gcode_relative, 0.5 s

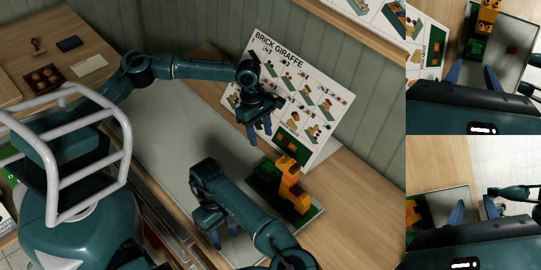R 305 -158 171, 4 -34 -94, -99 -12 1, 43. L 575 41 183, 5 -34 -94, -99 -12 0, 50. Base. Camera -1 -532 1140, 35 54 -77, 83 -55 -1

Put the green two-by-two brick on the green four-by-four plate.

T2 G91 G1 X0.1 Y8.2 Z0.7
